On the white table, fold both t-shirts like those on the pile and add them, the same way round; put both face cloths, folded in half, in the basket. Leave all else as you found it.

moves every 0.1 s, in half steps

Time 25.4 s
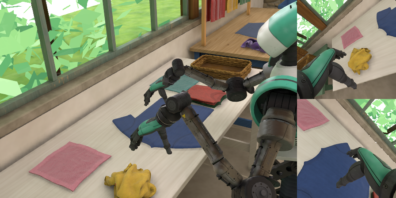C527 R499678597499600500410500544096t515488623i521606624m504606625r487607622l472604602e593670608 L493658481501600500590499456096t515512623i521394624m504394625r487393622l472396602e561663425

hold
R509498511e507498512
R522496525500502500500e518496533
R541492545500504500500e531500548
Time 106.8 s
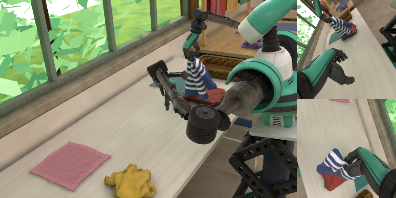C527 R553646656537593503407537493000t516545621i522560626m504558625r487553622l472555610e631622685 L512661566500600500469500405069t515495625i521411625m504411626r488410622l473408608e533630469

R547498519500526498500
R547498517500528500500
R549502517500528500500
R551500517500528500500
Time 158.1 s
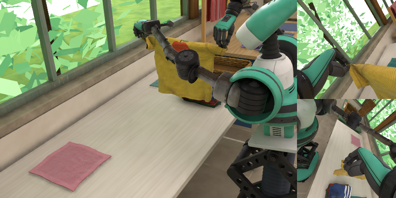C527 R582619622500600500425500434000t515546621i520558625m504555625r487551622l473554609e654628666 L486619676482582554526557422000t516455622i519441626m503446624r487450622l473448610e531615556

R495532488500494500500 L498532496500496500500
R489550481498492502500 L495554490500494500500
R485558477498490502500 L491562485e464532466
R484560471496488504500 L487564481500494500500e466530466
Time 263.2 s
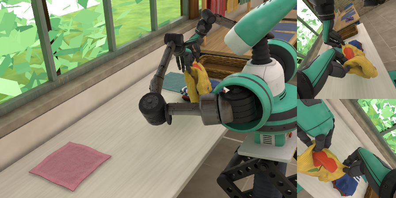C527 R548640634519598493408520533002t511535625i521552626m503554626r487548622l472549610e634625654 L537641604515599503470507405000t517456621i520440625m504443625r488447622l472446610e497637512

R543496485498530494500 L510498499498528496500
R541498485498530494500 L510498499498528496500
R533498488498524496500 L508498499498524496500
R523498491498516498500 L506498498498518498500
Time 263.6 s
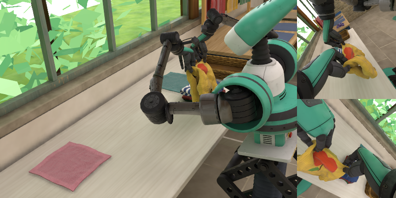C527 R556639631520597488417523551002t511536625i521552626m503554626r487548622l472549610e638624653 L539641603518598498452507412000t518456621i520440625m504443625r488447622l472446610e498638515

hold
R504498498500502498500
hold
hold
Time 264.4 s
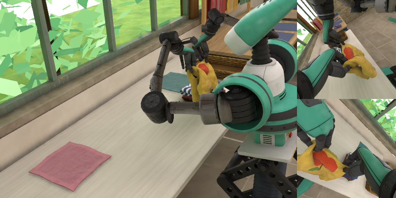C527 R558639630520597487419524553002t511536625i521552626m503554626r487548622l472549610e639624653 L540641603518598497449507414000t518456621i520440625m504443625r488447622l472446610e498638516

hold
hold
hold
hold
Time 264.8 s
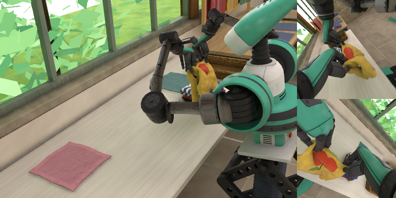C527 R558639630520597487419524553002t511536625i521552626m503554626r487548622l472549610e639624653 L540641603518598497449507414000t518456621i520440625m504443625r488447622l472446610e498638516

hold
hold
hold
hold
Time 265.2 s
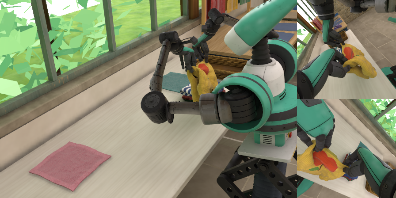C527 R558639630520597487419524553002t511536625i521552626m503554626r487548622l472549610e639624653 L540641603518598497449507414000t518456621i520440625m504443625r488447622l472446610e498638516

hold
hold
hold
hold
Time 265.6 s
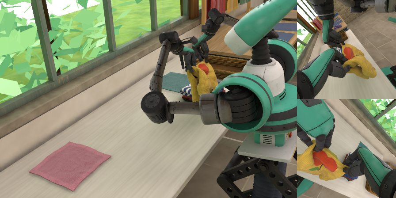C527 R558639630520597487419524553002t511536625i521552626m503554626r487548622l472549610e639624653 L540641603518598497449507414000t518456621i520440625m504443625r488447622l472446610e498638516

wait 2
B499496500
B498488500
B496479500
B495470500
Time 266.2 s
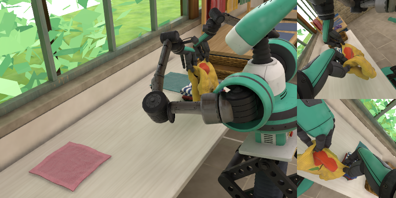C527 R559639631521597488419524553002t511536625i521552626m503554626r487548622l472549610e642624656 L541641605519598498449507414000t518456621i520440625m504443625r488447622l472446610e501638519

B493463499
B492456499
B491452499
B491449500
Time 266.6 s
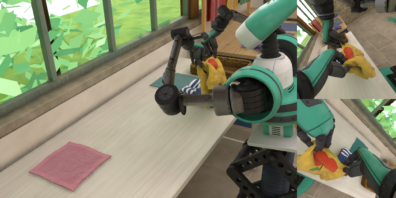C527 R573639646521597487419524554002t511536625i521552626m503554626r487548622l472549610e654624669 L554641619518598497449507414000t518456621i520440625m504443625r488447622l472446610e513638532

B491448500
B491448499
B491449499
B491452499
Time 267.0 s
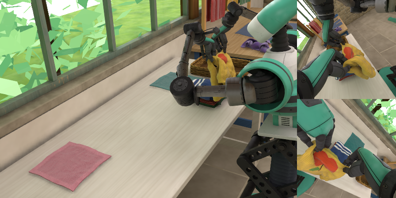C527 R588639662520597487419524554002t511536625i521552626m503554626r487548622l472549610e669624684 L569641635518598497449507414000t518456621i520440625m504443625r488447622l472446610e528638548

B492456500
B493462500
B494469500
B496478500
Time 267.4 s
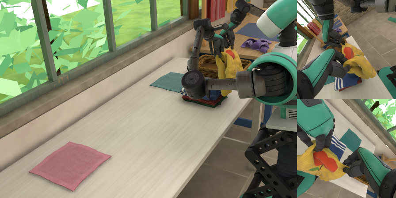C527 R599639674520597487419524554002t511536625i521552626m503554626r487548622l472549610e680624696 L581641647518598497449507414000t518456621i520440625m504443625r488447622l472446610e539638560

B498487500
L496498496500500498500
hold
hold
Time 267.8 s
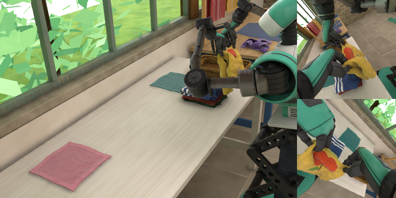C527 R602639676520597487419524554002t511536625i521552626m503554626r487548622l472549610e682624698 L583641650519598497449507414000t518456621i520440625m504443625r488447622l472446610e541638562

hold
hold
hold
hold
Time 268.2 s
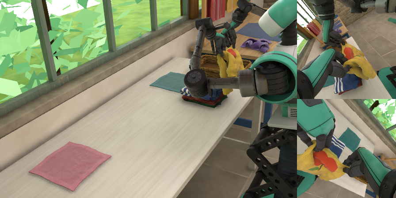C527 R601639676520597487419524554002t511536625i521552626m503554626r487548622l472549610e682624698 L583641650519598497449507414000t518456621i520440625m504443625r488447622l472446610e541638562

hold
hold
hold
hold
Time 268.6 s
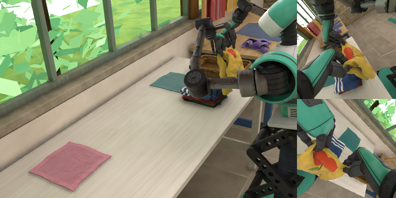C527 R601639676520597487419524554002t511536625i521552626m503554626r487548622l472549610e682624698 L583641649519598497449507414000t518456621i520440625m504443625r488447622l472446610e541638562

hold
hold
hold
hold
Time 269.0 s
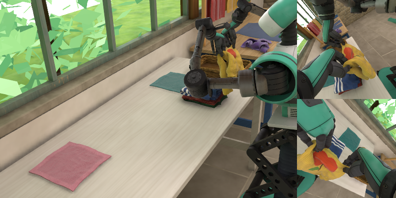C527 R601639676520597487419524554002t511536625i521552626m503554626r487548622l472549610e682624698 L583641649519598497449507414000t518456621i520440625m504443625r488447622l472446610e541638562

hold
hold
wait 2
R494508502500502500500 L492508503500502500500
R488516505502504500500 L484518507500504502500
